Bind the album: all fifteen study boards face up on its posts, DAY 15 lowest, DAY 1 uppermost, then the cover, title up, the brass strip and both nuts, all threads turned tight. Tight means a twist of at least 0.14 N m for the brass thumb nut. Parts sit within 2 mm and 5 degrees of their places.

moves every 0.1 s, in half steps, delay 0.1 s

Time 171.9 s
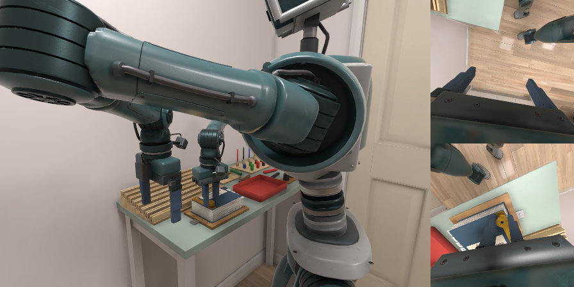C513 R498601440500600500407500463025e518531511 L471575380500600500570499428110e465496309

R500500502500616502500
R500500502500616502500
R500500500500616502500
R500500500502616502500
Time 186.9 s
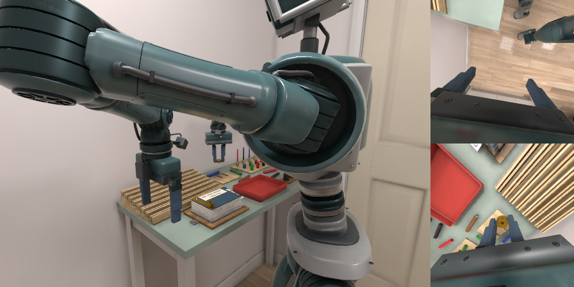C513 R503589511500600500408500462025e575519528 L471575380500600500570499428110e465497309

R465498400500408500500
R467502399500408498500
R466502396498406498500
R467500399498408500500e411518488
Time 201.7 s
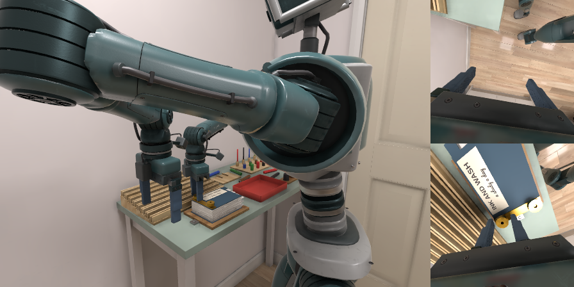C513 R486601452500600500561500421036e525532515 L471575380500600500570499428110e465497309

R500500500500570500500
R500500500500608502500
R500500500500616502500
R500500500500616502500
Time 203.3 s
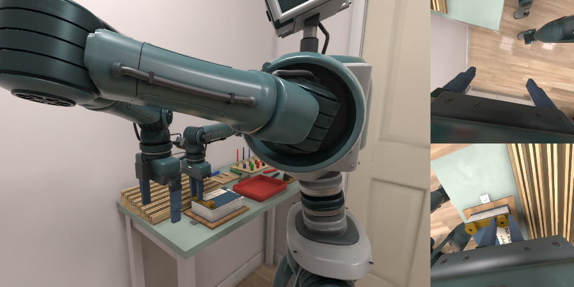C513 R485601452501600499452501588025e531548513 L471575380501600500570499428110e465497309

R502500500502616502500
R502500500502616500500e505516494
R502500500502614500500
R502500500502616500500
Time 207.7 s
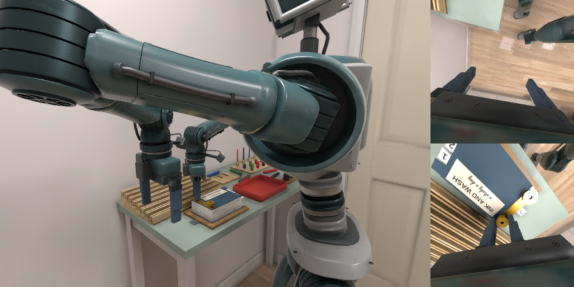C513 R486601452500600500510500400024e526534515 L471575380500600500570499428110e465497309

R500500500500616500500
R500500500502616502500
R500500500502614502494
R500500502500616502500
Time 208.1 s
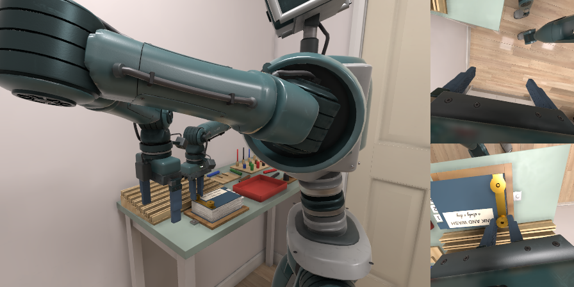C513 R486601452500600500423500437024e527539515 L471575380500600500570499428110e465497309

R500500502500616502500
R502500502502616502500
R502500502502616502500e504510498
R502500502502616502500
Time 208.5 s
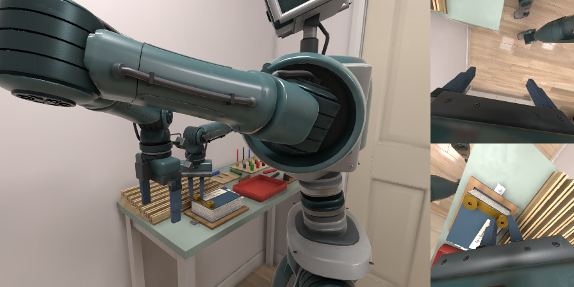C513 R485601452500600500402500519024e528543514 L471575380501600500570499428110e465497309

R502500502502616502500
R502500502500614502500
R502500502500616502500
R502500500502616500500
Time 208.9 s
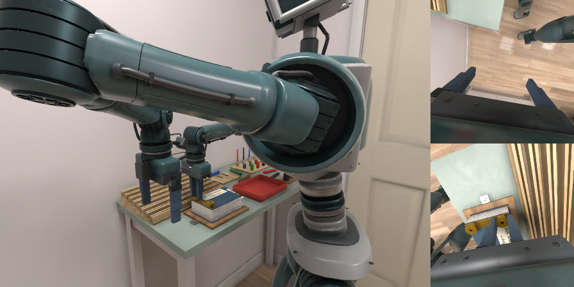C513 R485601452500600499452501588024e530547513 L471575380501600500570499428110e465497309

R502500500502616500500
R502500500502616502500
R504500500502614502500
R504500500502614500500
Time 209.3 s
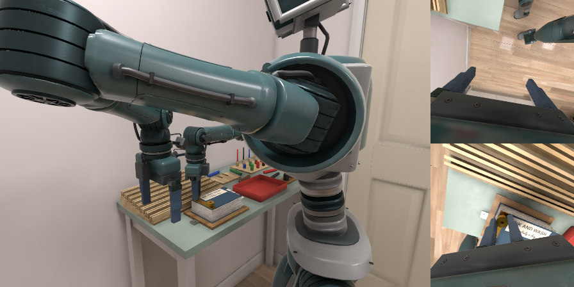C513 R485601452500600500536500593024e532552511 L471575380501600500570499428110e465497309

R502500502502616500500
R502500502502616502500
R502500502502616502500
R502500500500614500500
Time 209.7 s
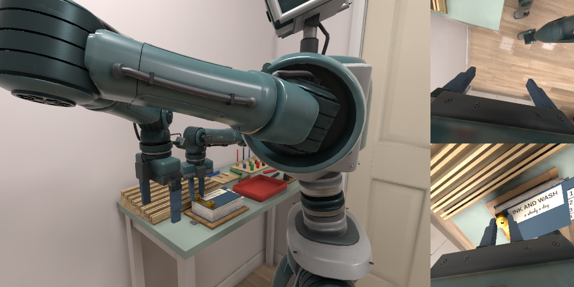C513 R486601452500600500595500532024e534558509 L471575380501600500570499428110e465497309

R502500500500600500512
R502500500500518500500
R502500502500430500500
R502500502500390498500
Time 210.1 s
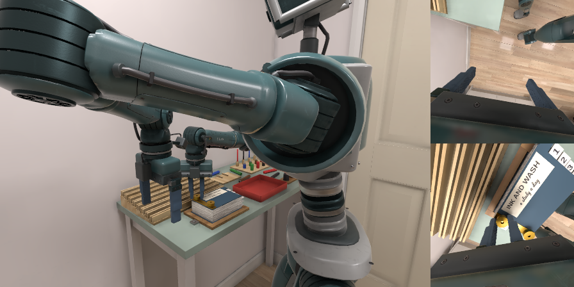C513 R486601452500600500599500515024e535559508 L471575380500600500570499428110e465497309

R502500502500382498500
R498500500500384498500
R498500498498384498500
R500498500498384498500
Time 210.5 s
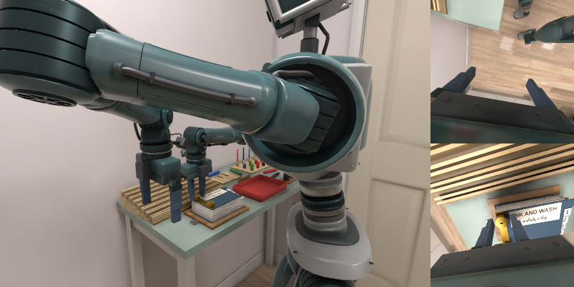C513 R486601452501600500551500586036e532553511 L471575380500600500570499428110e465497309

R500498500498384500500
R500500500498384500500
R500500500500384498500
R500500500500386498500e487472507
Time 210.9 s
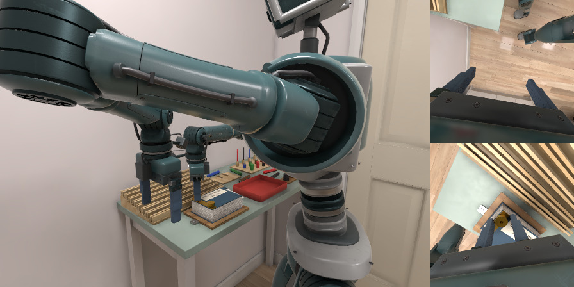C513 R486601452500600500466500594036e531548513 L471575380500600500570499428110e465497309

R500500500500386498500
R500500500498384498500
R500500500498384498500
R498498500500386500500
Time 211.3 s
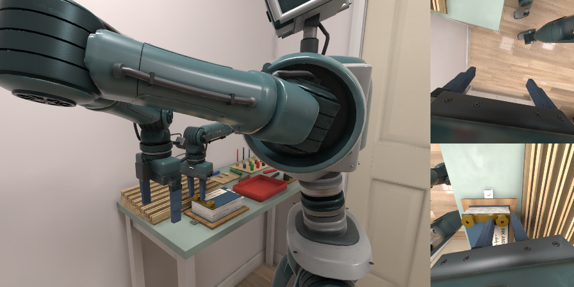C513 R486601452501600500406500535036e529543514 L471575380500600500570499428110e465497309

R500500498498384498500
R500500500500384498500
R500500502500386498500
R500500500500384498500
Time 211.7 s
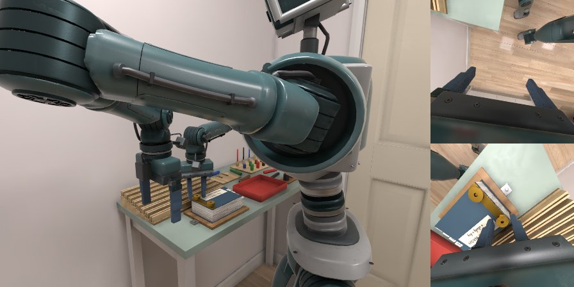C513 R486601452500600500413500451036e527539515 L471575380500600500570499428110e465497309

R500500500498384498500
R500500500498384498500
R500500500500386498500
R500500500500386498500
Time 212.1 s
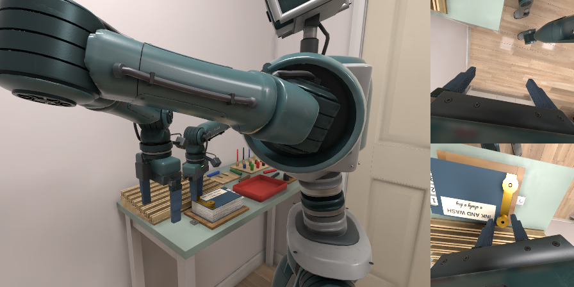C513 R486601452500600500483500401036e526536515 L471575380500600500570499428110e465497309

R500498500500384498500
R500500500500384498500
R500500498498394498500e492482499
R498500500498434500500
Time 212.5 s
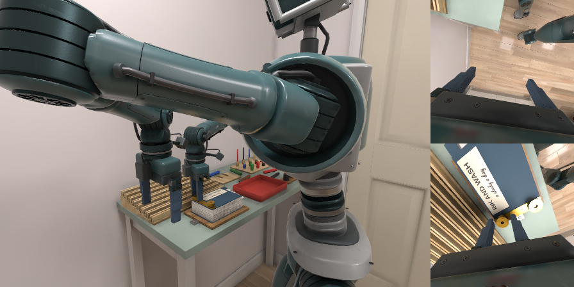C513 R486601452501600500555500417036e525533515 L471575380500600500570499428110e465497309

R500500500500476500500
hold
R500500500
R500500500500502500481
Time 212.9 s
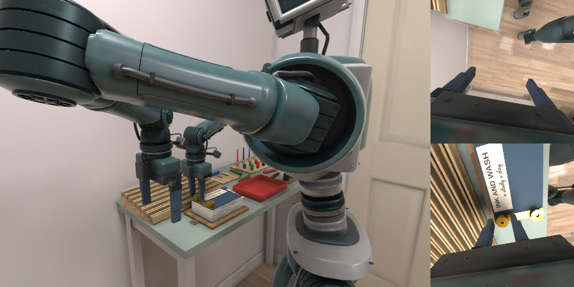C513 R486601452500600500571500430036e524532515 L471575380500600500570499428110e465497309

R500502500
R500502500500508500500
R500502500500546500500
R500502500500588502500
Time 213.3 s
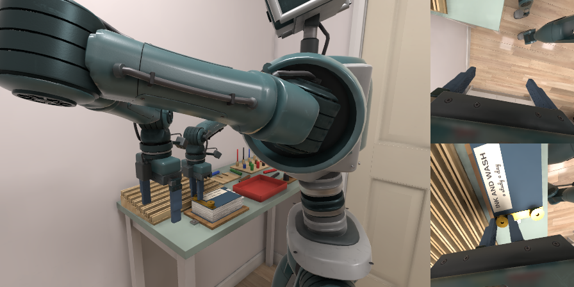C513 R486601452501600500559499420025e525532515 L471575380500600500570499428110e465497309

R500502500500608502500
R500502502502606502500
R500502502502580500490
R500502502500550500500
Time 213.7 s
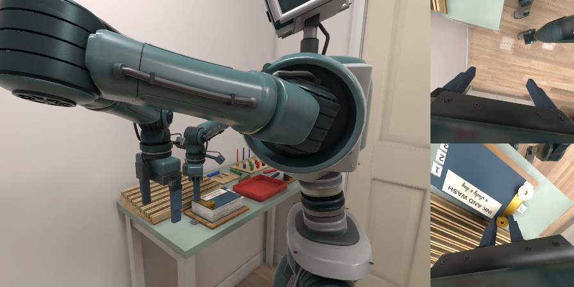C513 R486601452500600500491500400025e526536515 L471575380500600500570499428110e465497309

R500502502500540500500
R500502502500538500500
R500502502500536500500
R500502502502542502500
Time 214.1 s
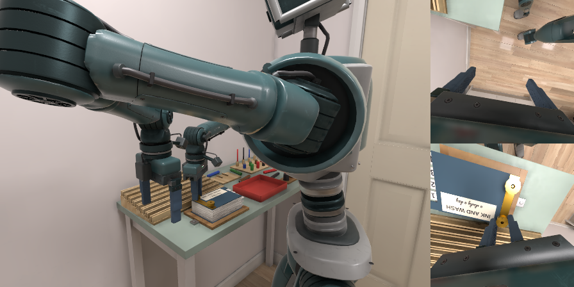C513 R486601452501600499463500407025e527537515 L471575380500600500570499428110e465497309

R500502502502568502500e500504498
R500502502500594500500
R500502502500606500500
R500502502502610502500
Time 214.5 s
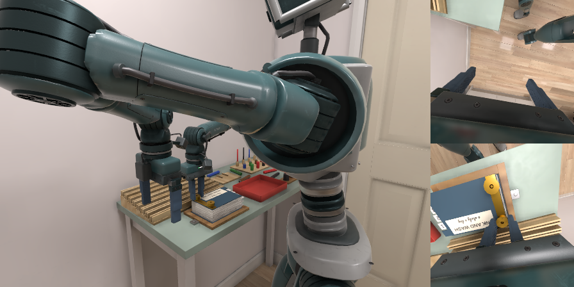C513 R486601452501600500415500448024e527539515 L471575380500600500570499428110e465497309

R500502502502610502500
R500502502502610502500
R500502502500612502500
R500502502500610502500
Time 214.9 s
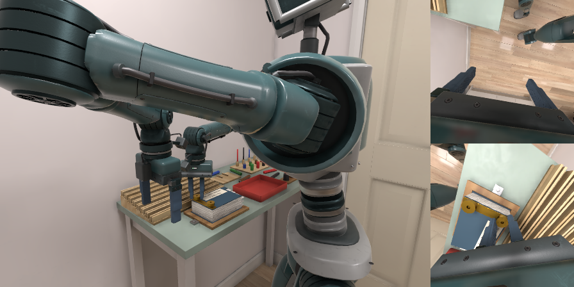C513 R486601452501600500402501519024e528542514 L471575380500600500570499428110e465497309

R500502502502610502500
R502502502502612502500
R502502502502612502500
R502500502502610500500
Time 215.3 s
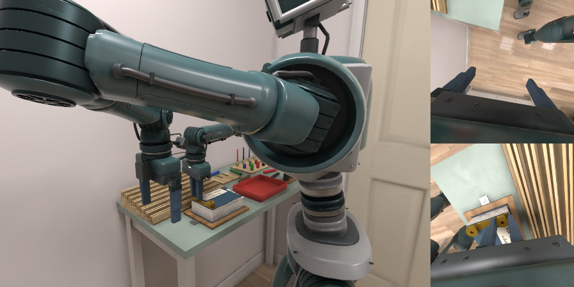C513 R486601452500600499458500591024e531548513 L471575380500600500570499428110e465497309

R502500502502610500500
R502500502502610502500e505516492
R502500502502610502500
R502500502502612500500
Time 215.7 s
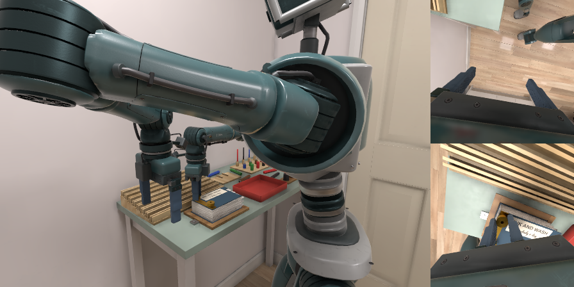C513 R486601452500600500529500596024e532551512 L471575380501600500570499428110e465497309

R502500502500612500500
R500500500500480500500
hold
hold
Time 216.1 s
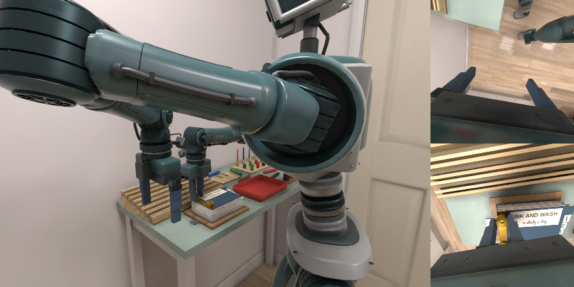C513 R485601452500600500553500585024e533554511 L471575380500600500570499428110e465497309

hold
hold
R502500500500516500500
R502500500500534500500
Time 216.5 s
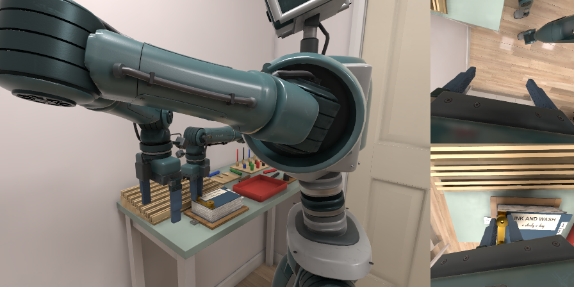C513 R485601452500600500554500584024e533553511 L471575380500600500570499428110e465497309

R502500500500542500500
R500500500500540500500
R498500502500526500500
R500500502
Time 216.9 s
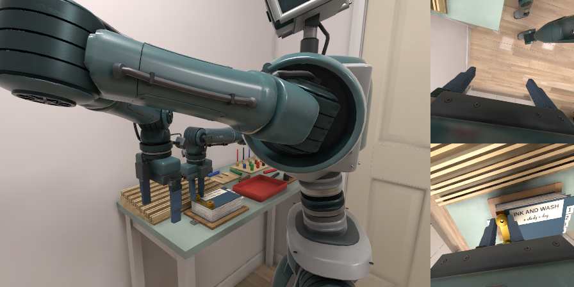C513 R486601452500600499572501569025e533555510 L471575380500600500570499428110e465497309

hold
hold
R500500502502502500517
hold
hold
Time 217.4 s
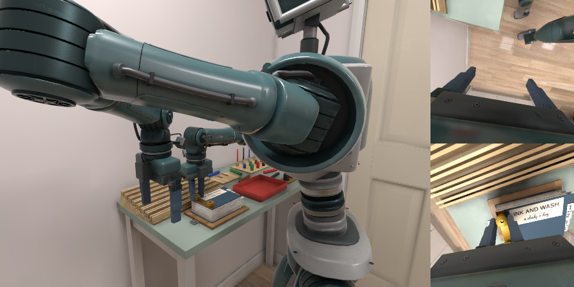C513 R486601452500600499574500568025e533555510 L471575380500600500570499428110e465497309

hold
hold
hold
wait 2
R500490500
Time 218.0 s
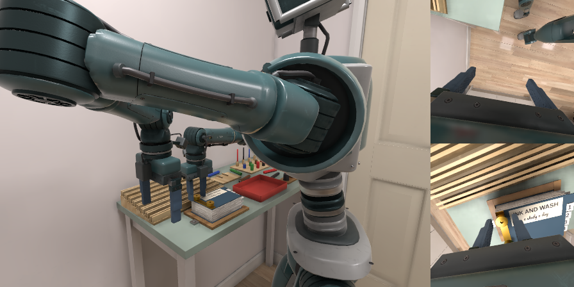C513 R486601452500600500574500567042e533555510 L471575380500600500570499428110e465497309

R502472500
R508452499e489474511
R518434498e486452521
R534428499e491434531
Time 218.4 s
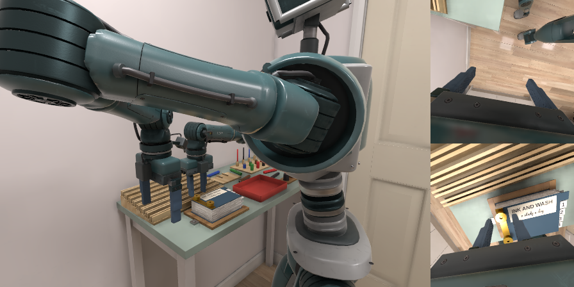C513 R487593452500600500574500567042e531549512 L471575380500600500570499428110e465497309

R552432501e501428534
R558440499e508446527
R554446499e508452521
R542458500e508458519
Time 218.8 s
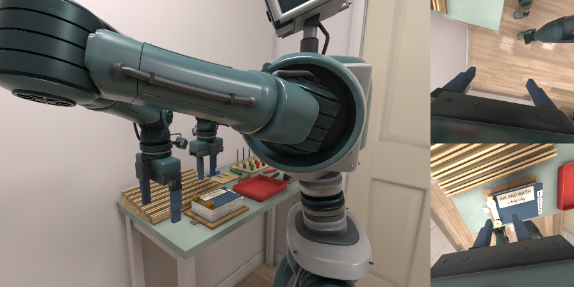C513 R498579452500600500574500567042e532536518 L471575380501600500570499428110e465497309

R526474500e507474513
R514486499
hold
hold
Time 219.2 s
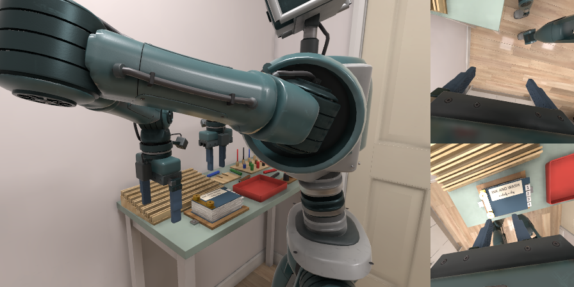C513 R503574452500600500574500567042e533532520 L471575380500600500570499428110e465497309

hold
hold
hold
hold
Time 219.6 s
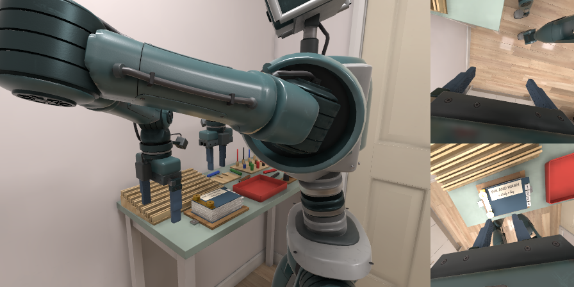C513 R503574452500600500574500567042e533533520 L471575380500600500570499428110e465497309

hold
hold
hold
hold
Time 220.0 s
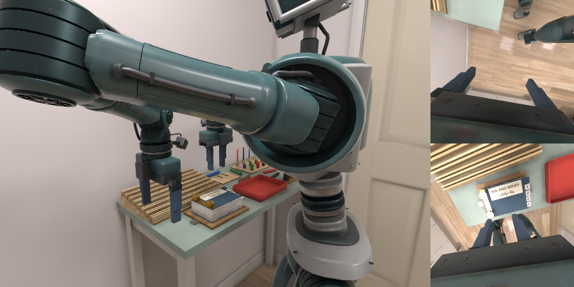C513 R503574452500600500574500567042e533533520 L471575380500600500570499428110e465497309

done
